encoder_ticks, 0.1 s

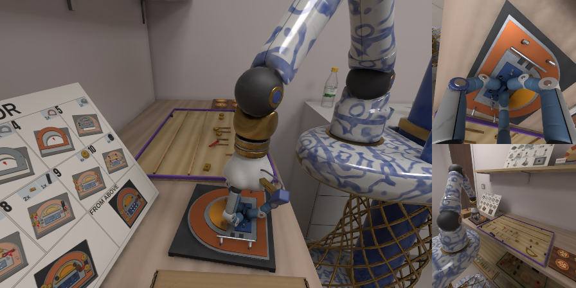R joints -47 37 -5 102 2 39 43, 416 316 24, 4 -1 -100, 100 -4 4, 14, tips 0 -15 133, 13 7 133, -13 7 132. Torso joints 550. Base. Camera 451 669 348, 5 -90 -42, -100 -6 1
1516,2469,1987,3214,2070,2495,2539,14,0,-15,133,13,7,133,-13,7,132,550,0,0,2048

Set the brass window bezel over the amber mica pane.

1516,2463,1986,3213,2069,2501,2540,14,0,-15,133,13,7,133,-13,7,132,550,0,0,2048
